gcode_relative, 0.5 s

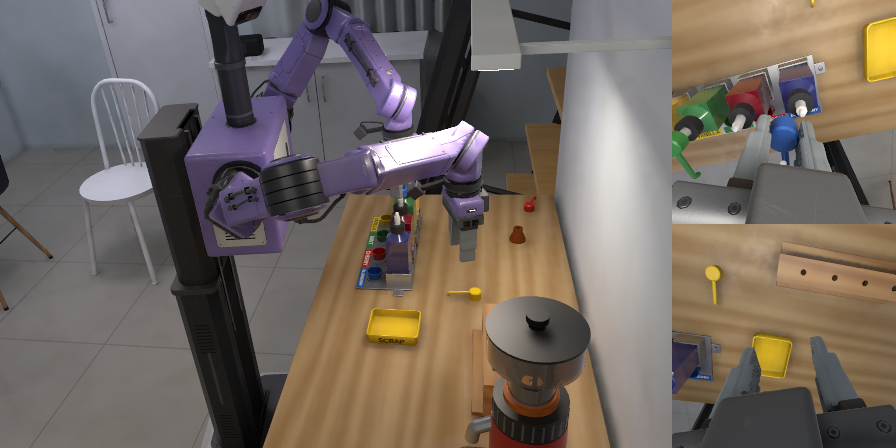R 500 -261 231, 0 0 -100, 20 -98 0, 50. L 391 -28 241, 0 1 -100, -55 -84 -1, 26. Base. Camera 370 -1279 905, -9 86 -51, 99 5 -10

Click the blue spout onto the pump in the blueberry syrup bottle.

T2 G91 G1 X-4.5 Y-7.7 Z-0.3 A0.1 B0.0 C4.0 S0.4
